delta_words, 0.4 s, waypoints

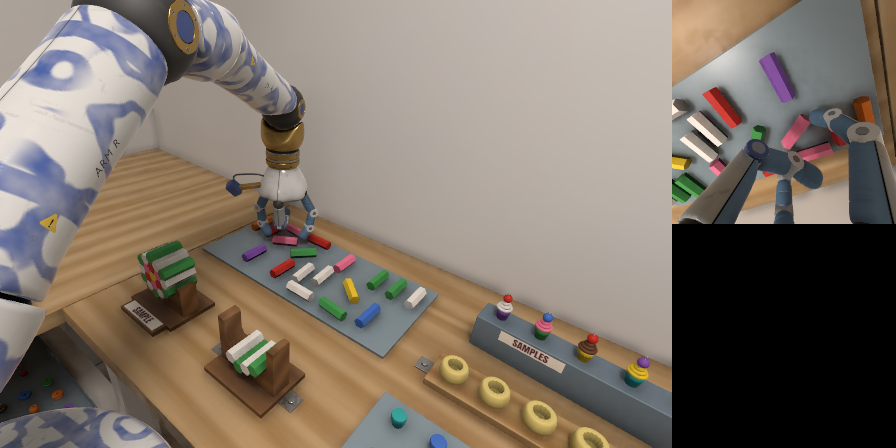R -79 396 660, 0 100 0, 9 0 100, 58, tips 0 29 102, 36 21 147, -35 21 147. Base. Camera 1252, 3 48 88, 100 -7 0

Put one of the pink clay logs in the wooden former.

R down 14 tipaway 0 close 1t500500500i500501500m500501501 B500500500
